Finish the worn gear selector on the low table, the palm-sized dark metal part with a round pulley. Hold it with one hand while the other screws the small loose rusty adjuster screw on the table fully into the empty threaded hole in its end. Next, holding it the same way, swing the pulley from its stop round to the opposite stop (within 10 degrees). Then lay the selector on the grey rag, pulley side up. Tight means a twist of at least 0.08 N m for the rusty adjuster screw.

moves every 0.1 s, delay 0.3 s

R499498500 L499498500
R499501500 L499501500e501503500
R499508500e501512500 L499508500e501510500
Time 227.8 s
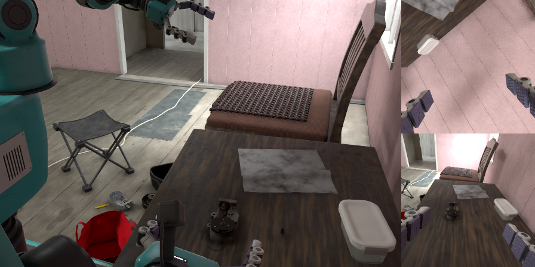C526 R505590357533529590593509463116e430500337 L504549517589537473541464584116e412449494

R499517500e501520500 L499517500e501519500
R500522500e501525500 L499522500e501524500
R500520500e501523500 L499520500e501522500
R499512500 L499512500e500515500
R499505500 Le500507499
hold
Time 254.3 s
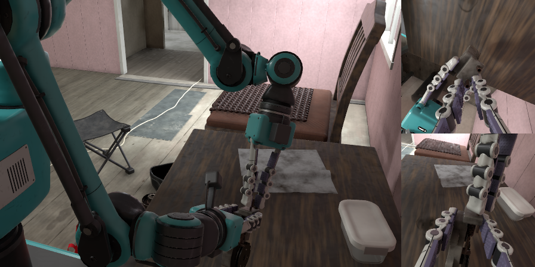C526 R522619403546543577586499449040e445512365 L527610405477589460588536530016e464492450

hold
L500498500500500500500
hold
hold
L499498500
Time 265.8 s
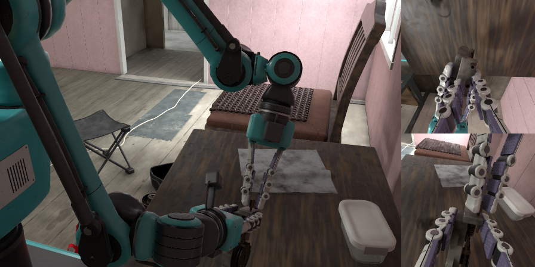C526 R522619403546543577586499449040e445513365 L527610405477589460597524498016e464491450

L499498500500497501484
L499498500500499501500
hold
L499498500500500500500
hold
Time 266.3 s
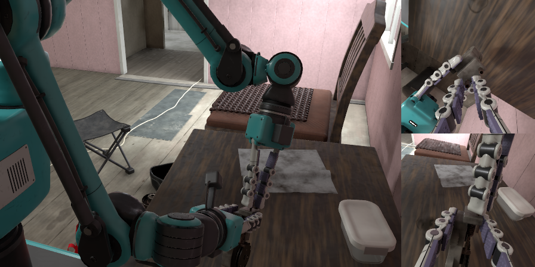C526 R522620403546543577586499449040e445513365 L527610405477589460584538539016e464492450

hold
L499498500499503498500
L499498500495521491500
L499498500490541482500
L499498500486556475500
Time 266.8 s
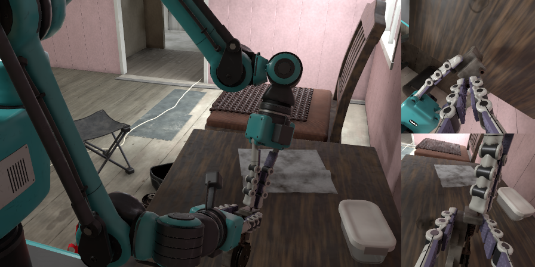C526 R522619403546543577586499449040e445513365 L527610405477589460584539539007e464492450

L499498500484563472500
L499498500483565471500
L500498500483566471500
L500498500483567470500
L500498500483567470500
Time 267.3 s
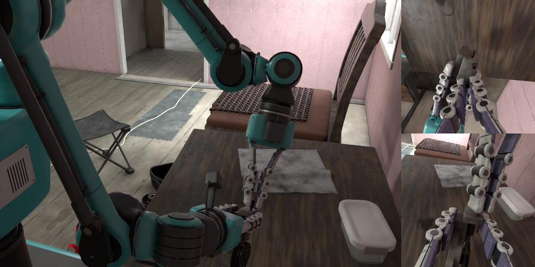C526 R522620403546544577586499449040e445513365 L527610405477589460597519486007e464492450

L500498500483567470500
L500498500483566470500
L500498499483566470500
L500498499483567470500
L500498499483567470500
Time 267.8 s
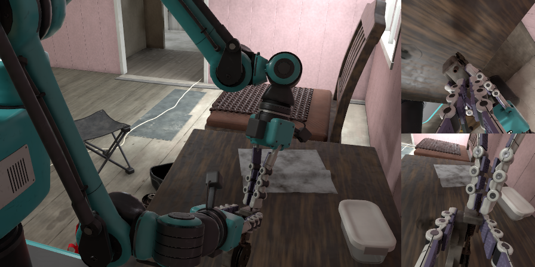C526 R522619403546544577586500449040e445512365 L527610405477589461544473414007e464492450

L500498499483567470500
L500498499483567471500
L500498499483567471500
L500498499482566471500
L499498499482566470500
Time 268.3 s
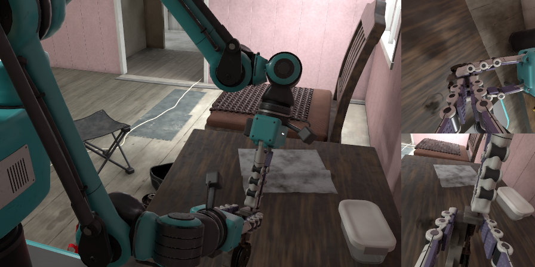C526 R522619403546543577586500449040e445512365 L527610405477589461447455428007e464492450

L499498499482566470500
L499498499483563471500
L499498499488546479500
L499498499493526488510
L499498499497511495509
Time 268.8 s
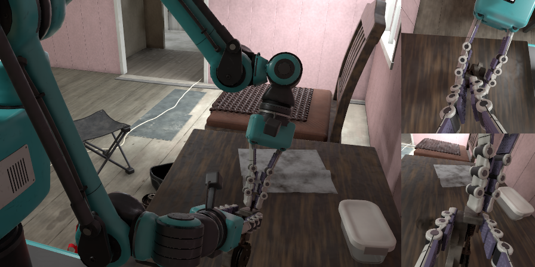C526 R522619403546543577586500449040e445512365 L527611405477589460404486523007e464492450

hold
hold
hold
hold
hold
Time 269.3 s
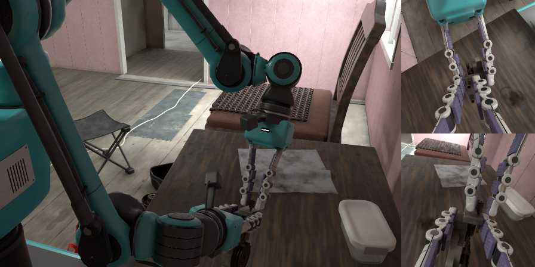C526 R522620403546543577586499449040e445513365 L527611405478589460415502552017e464492450

hold
L499498500505479510500
L500498501511459519500
L500498501515442526500
L500498501517436528500
L499498500517434529500
L499498500517434529500
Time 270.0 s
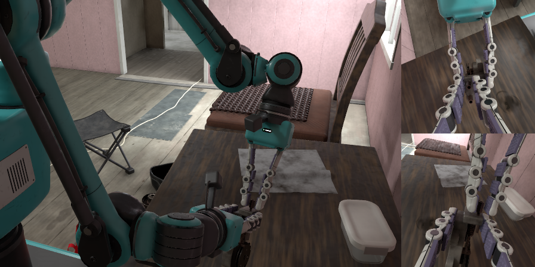C526 R522620403546543577586499449040e445513365 L527611405477589460407492537016e464492450

L499498500517434529500
L499498500517434530500
L499498500517433530500
L499498500517433530500
L499498500517433529500
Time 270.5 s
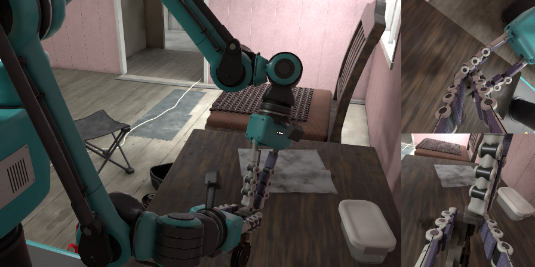C526 R522620403546543577586499449040e445513365 L527611405477589460426458447016e464492450

L499498500517434529500
L499498500517434529500
L499498500517434530500
L499498500517433530500
L499498500517433530500
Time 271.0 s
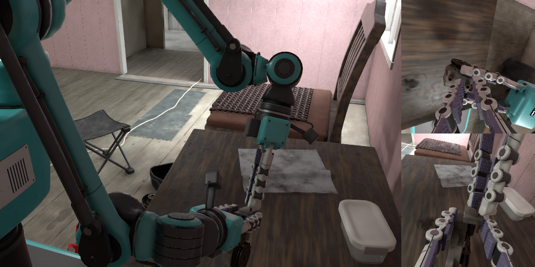C526 R522619403546543577586499449040e445513365 L527610405477589460518464409016e464492450

L499498500517433529500
L499498500517434529500
L499499500517434529500
L499499500516437528500
L500499500512454520500
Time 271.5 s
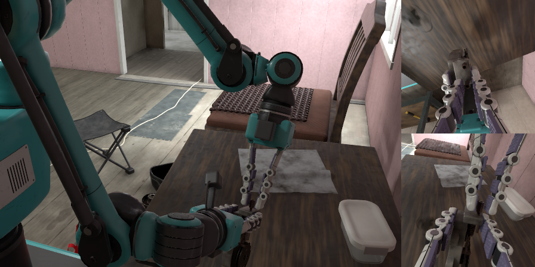C526 R522620403546543577586499449040e445513365 L527610405477589460592507461016e464492450

L500498500507474512500
hold
L499498500501496501484
L499498500500499500500
hold
